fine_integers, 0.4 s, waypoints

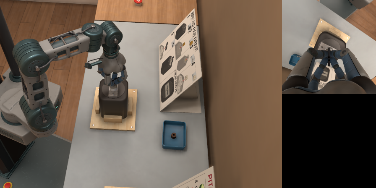R 402 224 215, 0 0 -100, -10 99 0, 13, tips 0 -16 157, 15 0 158, 0 16 157, -16 0 157. Base. Camera 860 -593 1360, -22 56 -80, 91 41 3
40166,22440,21454,1573,-31360,-34,1266,0,-1551,15679,1535,0,15767,0,1615,15662,-1600,0,15690,0,0,0

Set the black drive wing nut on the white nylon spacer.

40179,22473,20708,-2413,-31298,-22,0,0,-878,15375,236,-100,15067,0,613,15163,-500,-100,15190,4,2,1
